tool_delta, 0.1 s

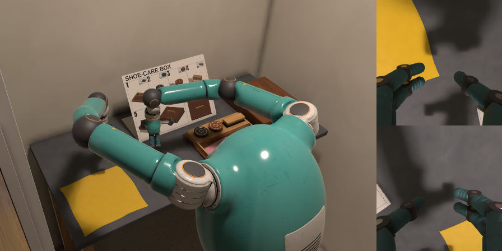R -91 1052 1152, 1 100 0, 22 0 -98, 42, tips 0 -30 146, 12 29 147, -12 29 146. L -283 1048 1111, 1 100 1, -22 0 98, 42, tips 0 30 146, 12 -29 147, -12 -29 147. Base. Camera 1145, 3 63 77, 100 -5 0

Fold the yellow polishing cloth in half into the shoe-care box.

R500500500500500500501t500500500i500500500m500500500 L500500500500500500501t500500500i500500500m500500500 B498504562
